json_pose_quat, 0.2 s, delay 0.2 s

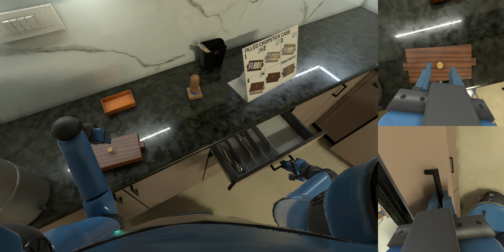R 375 -541 716, 58 22 -79, -73 -28 -62, 13. L 476 320 959, 33 0 -94, -4 -100 -2, 45. Base. Head -6 57. Camera 101 -7 1607, 54 -5 -84, -10 -100 0
{"right": {"position": [0.375, -0.541, 0.716], "rotation": [0.269, -0.779, 0.534, -0.187], "gripper": 0.013}, "left": {"position": [0.476, 0.320, 0.959], "rotation": [0.006, -0.986, 0.022, -0.166], "gripper": 0.045}, "base": [0.000, 0.000, 0.000], "head": [-0.099, 1.002]}

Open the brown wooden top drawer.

{"right": {"position": [0.283, -0.575, 0.714], "rotation": [0.268, -0.778, 0.538, -0.184], "gripper": 0.000}, "left": {"position": [0.475, 0.320, 0.959]}}
